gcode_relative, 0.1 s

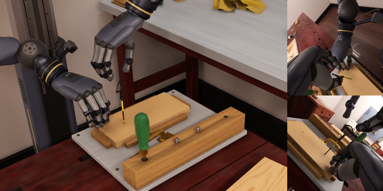R 432 -91 37, 36 14 -92, 87 32 39, 1, tips 15 39 124, 21 56 125, 4 56 125, -12 57 121, -28 58 110. L 447 -45 158, 1 0 -100, 26 96 1, 29, tips 15 -25 124, 21 -69 125, 4 -69 125, -12 -70 122, -27 -71 109. Base. Camera 1218 -511 617, -71 49 -51, 60 80 -6

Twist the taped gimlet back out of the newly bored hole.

T1 G91 G1 X0.0 Y0.0 Z0.0 A0.0 B0.0 C0.0 S17.7
T2 G91 G1 X2.4 Y1.7 Z0.8 A-0.2 B0.1 C-11.3 S29.0
